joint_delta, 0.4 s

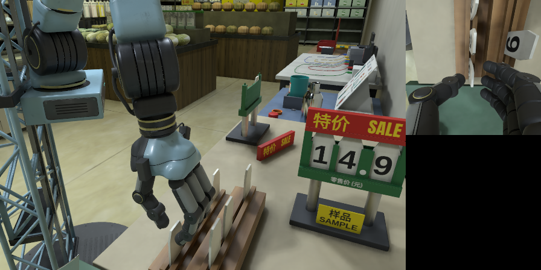R joints 56 32 -15 118 25 28 -51, 299 -548 106, 10 -7 -99, 77 -63 12, 30, tips 0 -28 176, 30 26 178, 0 25 178, -30 26 178. Torso joints 507. Camera 228 -975 466, 25 88 -40, 96 -28 0

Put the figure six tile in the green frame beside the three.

R505508506501506490495501t500499500i500501500m500501500r500500500
